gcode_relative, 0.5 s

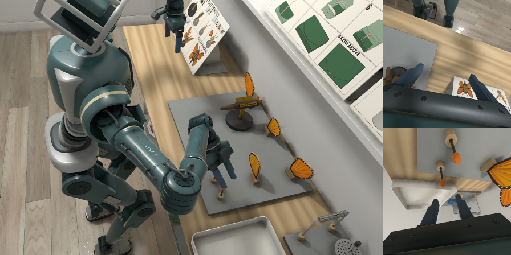R 361 -417 135, 29 -63 -72, 90 43 -1, 41. L 379 181 280, 0 0 -100, 0 100 0, 110. Base. Camera -55 -879 1003, 33 60 -73, 92 -38 10

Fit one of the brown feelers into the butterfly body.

T1 G91 G1 X-2.7 Y-2.5 Z-9.8 A-0.6 B-0.7 C-1.2 S40.5
